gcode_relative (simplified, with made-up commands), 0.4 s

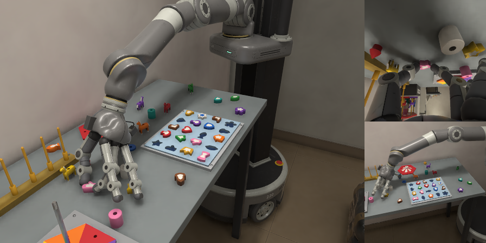R 858 474 826, 49 27 -83, -42 91 5, 25, tips 0 -25 176, 30 124 157, 0 23 179, -30 121 160. Base. Camera 910 1042 1278, -41 -77 -49, -88 48 -2

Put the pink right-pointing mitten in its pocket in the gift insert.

G91 G1 X-3.0 Y-19.2 Z26.9 A-0.1 B0.0 C-1.5 S10.2
M100 (thumb) 0.0 0.2 -0.9
M100 (index) 0.0 -6.6 5.0
M100 (ring) 0.0 -4.3 5.1
